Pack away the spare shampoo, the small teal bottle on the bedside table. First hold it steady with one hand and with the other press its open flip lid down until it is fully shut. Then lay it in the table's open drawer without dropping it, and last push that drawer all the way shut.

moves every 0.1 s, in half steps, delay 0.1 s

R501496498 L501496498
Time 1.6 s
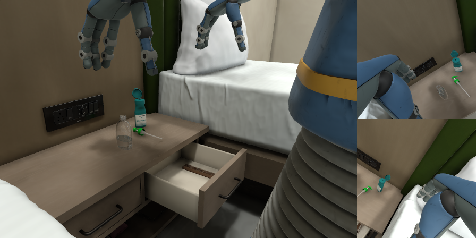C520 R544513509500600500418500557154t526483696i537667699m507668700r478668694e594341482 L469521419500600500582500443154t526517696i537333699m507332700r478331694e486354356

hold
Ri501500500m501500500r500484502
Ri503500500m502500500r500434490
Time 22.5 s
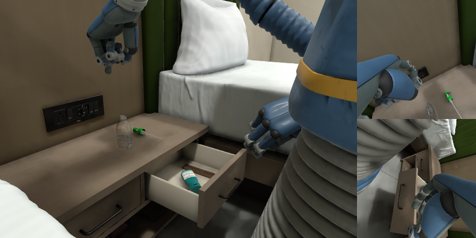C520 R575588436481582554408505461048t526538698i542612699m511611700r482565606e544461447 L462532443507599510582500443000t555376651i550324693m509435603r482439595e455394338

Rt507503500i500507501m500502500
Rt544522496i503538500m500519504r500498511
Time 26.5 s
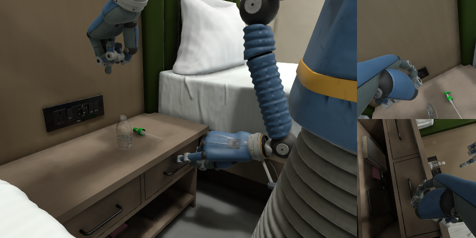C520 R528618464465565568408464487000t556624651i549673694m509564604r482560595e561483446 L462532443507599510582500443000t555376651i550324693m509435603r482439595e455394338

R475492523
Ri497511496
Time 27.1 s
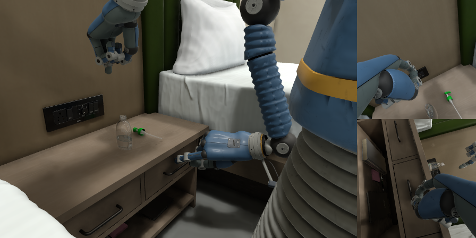C520 R527618464462564566409463484000t556624651i549671695m509564604r482560595e562483447 L462533443507599510582500443000t555376651i550324693m509435603r482439595e455394338

R487486512501514498500i498516493
R503478503502512494500i498517493
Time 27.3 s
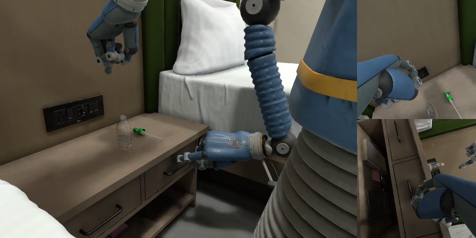C520 R527618464462564566409463484000t556624651i549671695m509564604r482560595e562483447 L462533443507599510582500443000t555376651i550324693m509435603r482439595e455394338

R524466487501508492500i498517493 L501496498
R547454470502504488500i497515494
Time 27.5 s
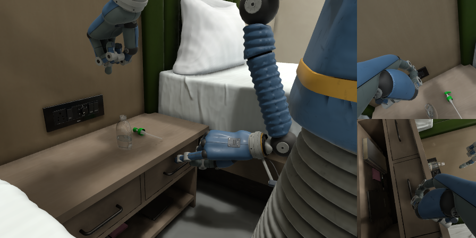C520 R528618464464565567408465484000t556624651i550676693m509564604r482560595e561482447 L462533443507599510582500443000t555376651i550324693m509435603r482439595e455394338

R566450458501502485500i497510496
R580452451502498484500i501495502
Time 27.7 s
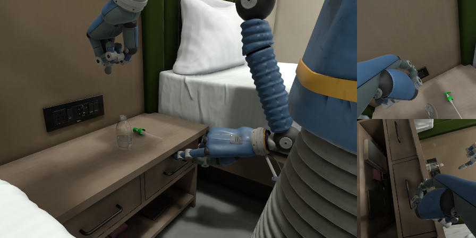C520 R531614462466565567407467484000t556624651i548687688m509564604r482560595e559480448 L462533443507599510582500443000t555376651i550324693m509435603r482439595e455394338

R576456456501496485500i502489505e485476507 L501496498
R565462462502496488500i503489505e489484507 L501496498
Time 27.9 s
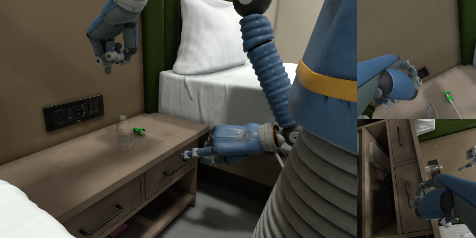C520 R537610458468567567406472483000t556624651i548685689m509564604r482560595e557477448 L462532443507599510582500443000t555376651i550324693m509435603r482439595e455394338

R544472474i501493503
R527484484
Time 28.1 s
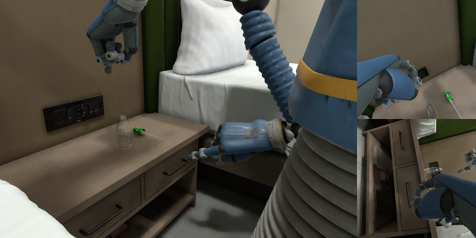C520 R542608456469568567405474482000t556624651i550678693m509564604r482560595e556475449 L462532443507599510582500443000t555376651i550324693m509435603r482439595e455394338

R512490492501500498500
R506496496501500498500 L501498498
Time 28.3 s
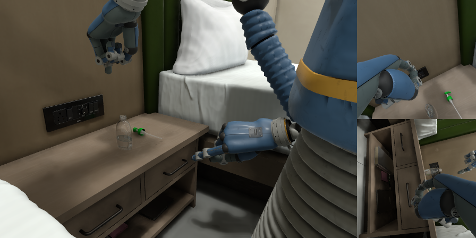C520 R544607455470568567405475482000t556624651i550676693m509564604r482560595e556475449 L462532443507599510582500443000t555376651i550324693m509435603r482439595e455394338

hold
hold
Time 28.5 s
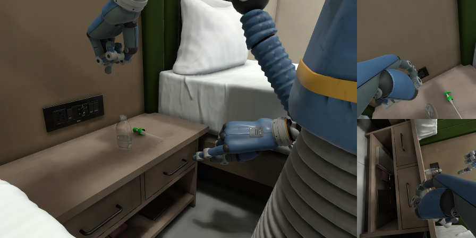C520 R545607454470568567405476482000t556624651i550676693m509564604r482560595e555475449 L462532443507599510582500443000t555376651i550324693m509435603r482439595e455394338

hold
hold
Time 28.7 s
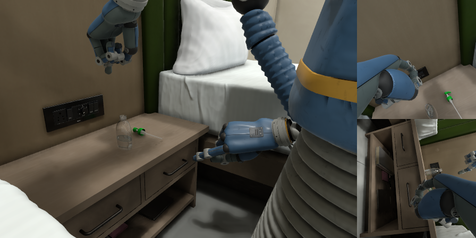C520 R545607454470568567405476482000t556624651i550676693m509564604r482560595e555475449 L462533443507599510582500443000t555376651i550324693m509435603r482439595e455394338

hold
hold
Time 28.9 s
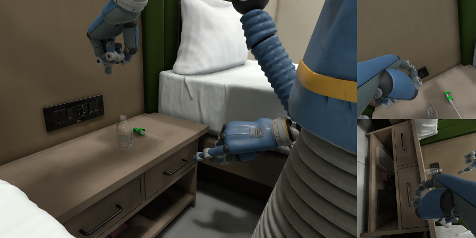C520 R545607454470568567405476482000t556624651i550676693m509564604r482560595e555475449 L462533443507599510582500443000t555376651i550324693m509435603r482439595e455394338

hold
hold
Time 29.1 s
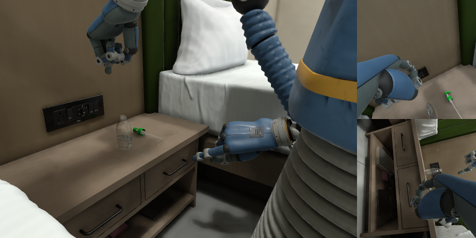C520 R545607454470568567405476482000t556624651i550676693m509564604r482560595e555475449 L462533443507599510582500443000t555376651i550324693m509435603r482439595e455394338

hold
hold
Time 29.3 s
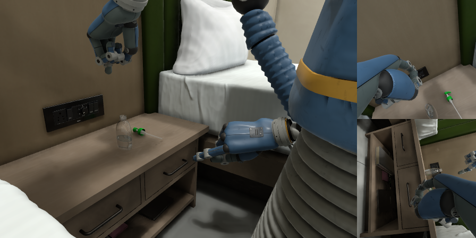C520 R545607454470568567405476482000t556624651i550676693m509564604r482560595e555475449 L462533443507599510582500443000t555376651i550324693m509435603r482439595e455394338

hold
hold
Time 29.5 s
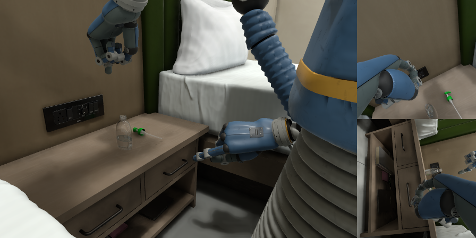C520 R545607454470568567405476482000t556624651i550676693m509564604r482560595e555475449 L462533443507599510582500443000t555376651i550324693m509435603r482439595e455394338

hold
hold
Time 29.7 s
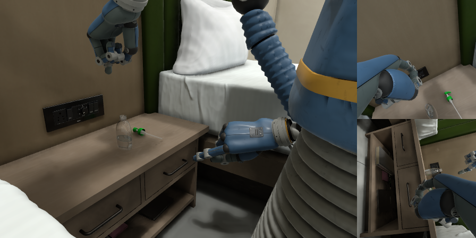C520 R545607454470568567405476482000t556624651i550676693m509564604r482560595e555475449 L462533443507599510582500443000t555376651i550324693m509435603r482439595e455394338

hold
hold
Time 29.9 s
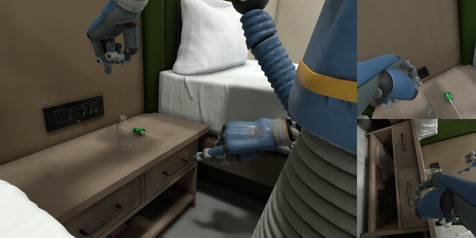C520 R545607454470568567405476482000t556624651i550676693m509564604r482560595e555475449 L462533443507599510582500443000t555376651i550324693m509435603r482439595e455394338

done
